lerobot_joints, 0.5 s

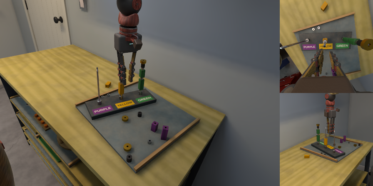R joints 19 24 31 80 0 44 -79, 620 -204 166, 0 -1 -100, 87 -50 0, 23. Torso joints 323. Base. Camera 107 -547 496, 74 40 -54, 51 -85 8
{"j1.pos": 19.1, "j2.pos": 24.1, "j3.pos": 31.1, "j4.pos": 80.1, "j5.pos": -0.4, "j6.pos": 44.3, "j7.pos": -79.0, "grip.pos": 17, "t1.pos": 322.8, "forward.pos": 0.0, "left.pos": 0.0, "turn_left.pos": 0.0}

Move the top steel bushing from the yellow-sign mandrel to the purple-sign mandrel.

{"j1.pos": 15.0, "j2.pos": 24.7, "j3.pos": 30.3, "j4.pos": 79.0, "j5.pos": 0.0, "j6.pos": 45.9, "j7.pos": -75.2, "grip.pos": 17, "t1.pos": 322.7, "forward.pos": 0.1, "left.pos": 0.0, "turn_left.pos": 0.0}
